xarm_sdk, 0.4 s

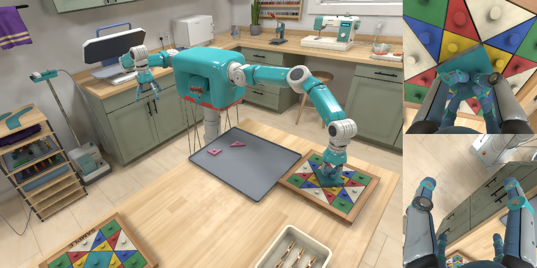R 418 -39 276, 0 0 -100, 0 100 0, 126, tips 0 -73 123, 72 0 123, 0 72 123, -72 0 123. L 198 826 55, 0 1 -100, -87 50 1, 10, tips 0 11 123, 11 0 122, 0 -12 123, -12 0 123. Base. Camera 1013 979 766, -56 -61 -56, -69 72 -10
right.set_servo_cartesian([417.8, -39.3, 275.9, -180.0, -0.1, 179.9])
right.set_gripper_position(850)
right.move_thumb(0.0, -72.6, 123.2)
right.move_index(72.4, 0.0, 123.3)
right.move_middle(0.0, 72.4, 123.3)
right.move_ring(-72.4, 0.0, 123.3)
left.set_servo_cartesian([197.8, 826.1, 54.8, 179.6, 0.6, -120.1])
left.set_gripper_position(65)
left.move_thumb(0.0, 11.0, 122.8)
left.move_index(10.7, 0.0, 121.9)
left.move_middle(0.0, -12.0, 122.6)
left.move_ring(-12.4, 0.0, 122.7)
base.move(0.0, 0.0, 0.0)

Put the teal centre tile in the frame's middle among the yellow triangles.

right.set_servo_cartesian([417.9, -39.4, 275.9, -180.0, -0.1, 179.9])
left.set_servo_cartesian([198.5, 825.0, 45.7, 179.8, 0.9, -119.7])
left.set_gripper_position(0)
left.move_thumb(0.0, 3.8, 119.2)
left.move_index(2.7, 1.0, 117.9)
left.move_middle(-0.5, 0.0, 115.8)
left.move_ring(0.5, 0.0, 115.7)
base.move(0.1, 0.0, 0.0)
